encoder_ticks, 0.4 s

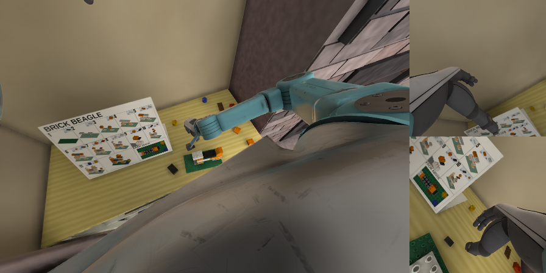R joints 51 44 -92 118 9 -73 86, 393 -151 845, 0 -1 -100, 100 4 0, 41, tips 15 19 124, 24 74 126, 6 74 125. L joints 98 -13 -37 63 26 -115 43, 542 -31 1322, 0 0 -100, -100 0 0, 96, tips 15 12 123, 21 -106 124, 4 -106 125. Torso joints 379. Base. Camera 99 -34 1416, 40 -25 -88, -53 -85 0
2631,2547,1005,3391,2152,1215,3032,41,15,19,124,24,74,126,6,74,125,3165,1900,1630,2768,2349,739,2543,96,15,12,123,21,-106,124,4,-106,125,379,0,0,2048

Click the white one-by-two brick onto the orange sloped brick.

2748,2542,931,3109,2340,1633,2730,40,15,19,124,24,74,126,7,74,125,3164,1901,1630,2769,2349,739,2543,96,15,12,123,21,-106,124,4,-106,125,380,0,0,2048
